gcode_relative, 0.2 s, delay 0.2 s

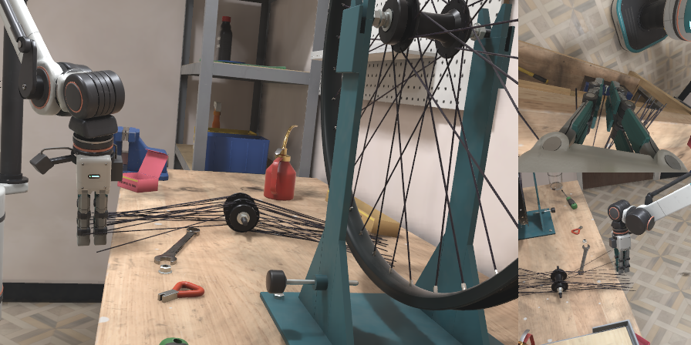R 568 -28 -3, -18 20 -96, -77 58 27, 13. Camera 1302 -673 275, -52 84 -15, 84 54 10

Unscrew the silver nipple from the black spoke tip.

G91 G1 X-0.2 Y-0.2 Z0.4 A0.9 B0.8 C0.2 S0.0
